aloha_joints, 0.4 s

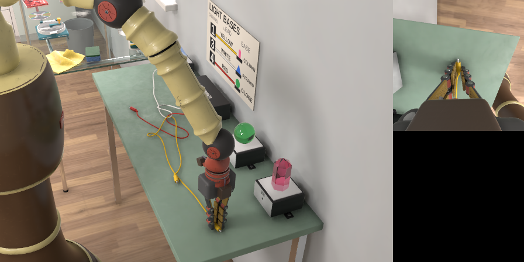R joints 25 62 31 55 1 32 38, 647 -284 20, 0 0 -100, -89 -45 0, 11. Torso joints 406. Base. Camera 505 -1249 1026, 7 81 -58, 100 -8 1
[0.434, 1.078, 0.541, 0.964, 0.009, 0.552, 0.659, 0.08, 0.406, 0.000, 0.000, 0.000]

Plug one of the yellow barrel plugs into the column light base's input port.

[0.395, 1.008, 0.522, 0.991, 0.003, 0.609, 0.371, 0.00, 0.406, 0.000, 0.000, 0.000]
